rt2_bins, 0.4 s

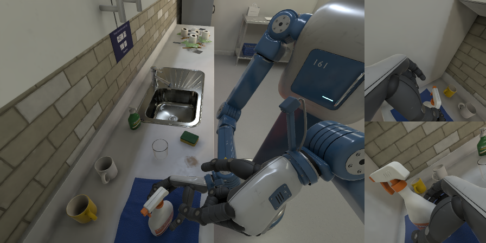R 853 -79 108, 88 21 -42, 23 -97 0, 95, tips 21 8 176, 30 125 178, 6 125 178, -17 125 172, -39 128 155. L 788 6 389, 29 -71 -64, -92 -40 2, 61, tips 21 -10 177, 22 -122 178, 8 -62 106, -14 -57 94, -30 -55 84. Camera 924 109 760, -45 -56 -70, -80 60 3

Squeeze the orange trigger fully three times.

0 86 116 147 128 128 128 78 128 128 128 128 128 128 128 128 128 128 128 128 128 128 128 128 128 128 128 128 128 142 128 128 128 128 128 128 128 128 128 128 128 128 128 128 128
